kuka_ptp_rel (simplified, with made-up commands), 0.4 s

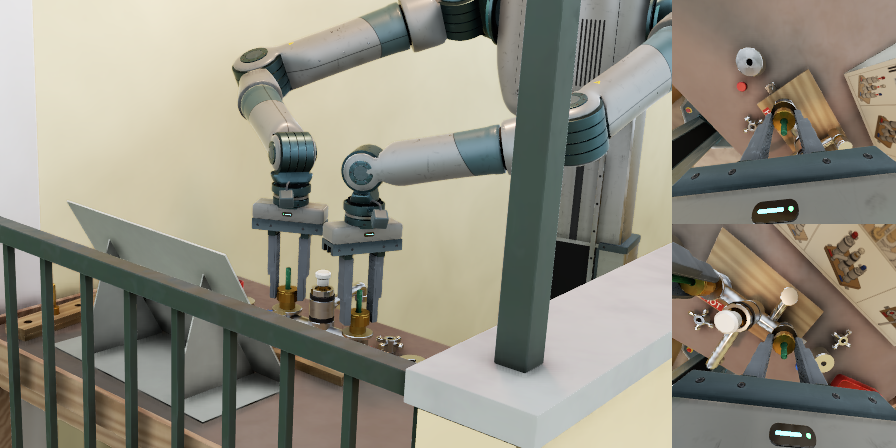R joints 56 54 -80 102 -114 77 -149, 546 -344 91, 0 0 -100, 31 -95 0, 39. L joints 69 -11 -98 60 -107 76 -51, 577 -181 90, 0 0 -100, 81 -59 0, 39. Torso joints 896. Base. Camera 2035 572 701, -84 -47 -26, -49 87 4

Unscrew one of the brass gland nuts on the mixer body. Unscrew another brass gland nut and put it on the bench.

R: PTP_REL {A1 -1.40, A2 -0.16, A3 2.18, A4 0.06, A5 -0.54, A6 1.12, A7 16.73}
R: GRIP(53.1)
L: PTP_REL {A1 -1.51, A2 0.20, A3 2.95, A4 0.13, A5 -2.79, A6 2.07, A7 40.54}
L: GRIP(25.9)
